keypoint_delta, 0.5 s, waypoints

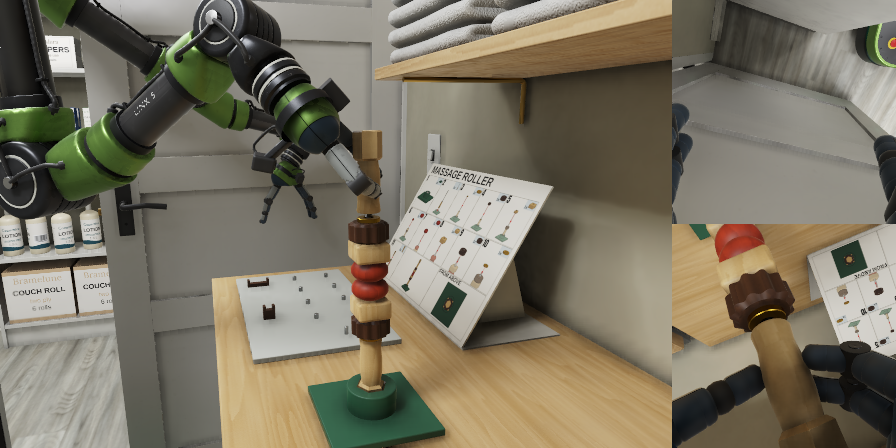R 46 85 563, 65 71 28, -13 -25 96, 22, tips 0 -20 129, 12 19 130, -12 20 130. L -137 271 1325, 0 100 0, -89 0 -46, 126, tips 0 75 145, 12 -74 147, -12 -74 147. Base. Camera 378, 0 22 98, 100 1 0

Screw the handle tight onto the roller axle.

R501499562479495384522504344t500506498i500495498m500496499 L501500500 B500500500
